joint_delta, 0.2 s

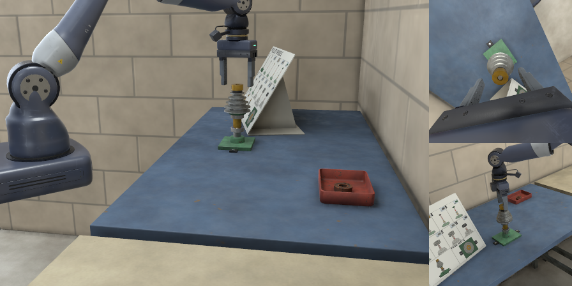R joints 8 45 54 0 80 147, 621 -76 196, 0 0 -100, -42 91 0, 78. Torso joints 472. Base. Camera -176 -1168 382, 53 81 -27, 84 -55 -1

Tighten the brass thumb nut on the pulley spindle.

R500474486500539499512 B500500500
